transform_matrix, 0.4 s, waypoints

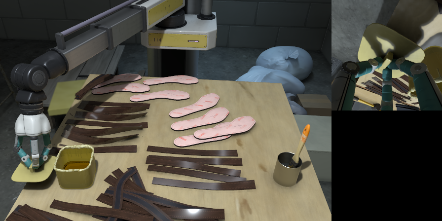R 896 -303 62, 36 -1 -93, 0 100 -1, 7, tips 0 -16 146, 8 5 144, -7 5 144. Camera 1518 137 704, -82 -9 -57, -10 99 0
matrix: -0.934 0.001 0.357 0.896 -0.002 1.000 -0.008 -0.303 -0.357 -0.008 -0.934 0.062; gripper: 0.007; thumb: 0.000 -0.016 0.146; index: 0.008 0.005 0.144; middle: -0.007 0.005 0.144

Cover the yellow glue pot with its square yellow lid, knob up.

matrix: -0.930 0.001 0.367 0.896 -0.002 1.000 -0.007 -0.303 -0.367 -0.007 -0.930 0.111; gripper: 0.000; thumb: 0.000 -0.003 0.139; index: 0.008 -0.003 0.142; middle: -0.007 -0.004 0.142
